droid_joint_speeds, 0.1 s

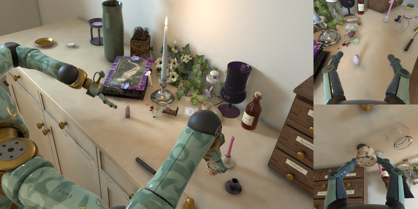R joints 98 80 -67 93 84 -91 -73, 432 -413 937, 37 -3 -93, 10 100 0, 28, tips 0 -19 96, 0 20 96. L joints 92 49 -87 125 -138 37 -41, 448 -1 897, 59 -68 -43, -76 -65 0, 76, tips 0 44 96, 0 -44 97. Torso joints 232. Camera -20 -656 1486, 56 56 -61, 73 -68 5

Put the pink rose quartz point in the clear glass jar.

[0.00, 0.00, 0.00, 0.00, 0.00, 0.00, 0.00, 0.84, 0.000, 0.000, 0.000, 0.000, 0.000, 0.000, -0.17, 0.27, -0.07, 0.04, -0.08, -0.11, -0.11, 0.08, 0.000, 0.000, 0.000, 0.000, 0.000, 0.000, 0.000]
